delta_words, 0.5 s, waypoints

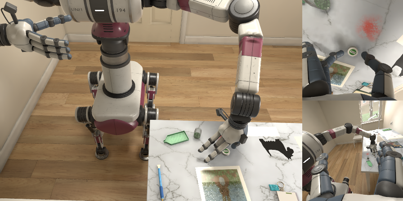R -246 343 615, 98 7 18, 17 13 -98, 126, tips 0 -75 145, 23 74 147, 0 74 147, -23 74 147. L 282 740 491, 0 100 1, 93 0 36, 44, tips 0 32 145, 23 -98 133, 0 -30 146, -23 -102 130. Camera 769, 0 71 71, 100 0 0

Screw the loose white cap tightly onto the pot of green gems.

R right 0 L right 1 down 13 tipaway 0 open 1t500500500i500496495m500499500r500499499
